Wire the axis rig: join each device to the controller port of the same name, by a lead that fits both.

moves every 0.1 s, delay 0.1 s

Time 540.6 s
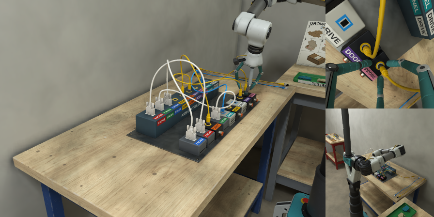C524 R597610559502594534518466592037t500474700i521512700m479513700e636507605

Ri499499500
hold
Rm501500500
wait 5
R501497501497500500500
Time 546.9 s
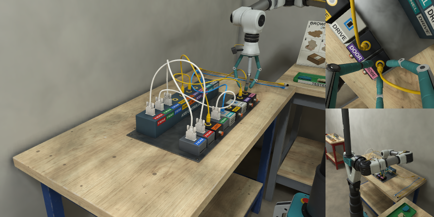C524 R598608561500600500517500598035t500477700i520512700m478513701e656514625

R501490499
R501491498
hold
hold
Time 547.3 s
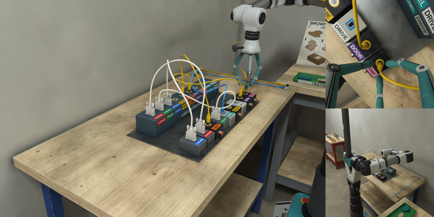C524 R598606562500600500517500598032t500478700i519511700m480512700e656512625

hold
hold
R500499499t500503499i497499499m502498499
R500498499t500507498i492496498m508495498
R500495499t500502500i498499500m501499500
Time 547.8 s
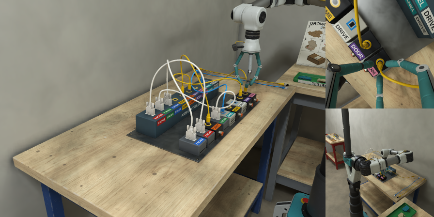C524 R598605562500600500517500598029t500480699i518510699m481511699e656512625

R500492499t500498501i502501501m499501501
R500484499t500497501
R500474498
R500460499
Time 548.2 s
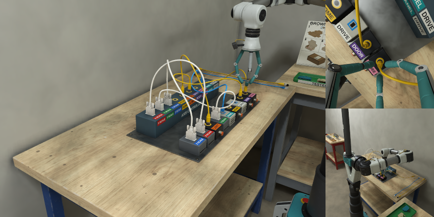C524 R598602562500600500517500598028t500480700i517510700m482510699e657511625

R500448499499500500500
R501436499498500500500e514471502
R501430499497500500500e515469501
R501434498
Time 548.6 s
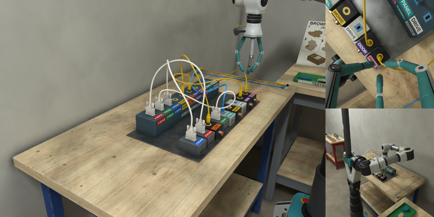C524 R598586562500600499518501598028t500480700i518510700m482510700e659505625

R501445498498500500500
R500464498
hold
R500492499
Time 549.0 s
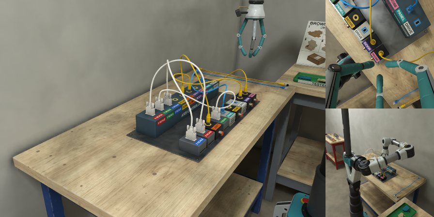C524 R598570562499600497517503598028t500480700i518510700m482510700e662497625

hold
hold
hold
hold
B500508499
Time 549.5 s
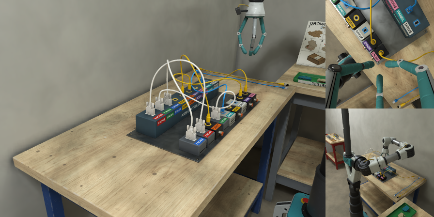C524 R598569562500600497517503598028t500480700i518510700m482510700e663496625

B500523499
B501540498
B501552497
B501557496
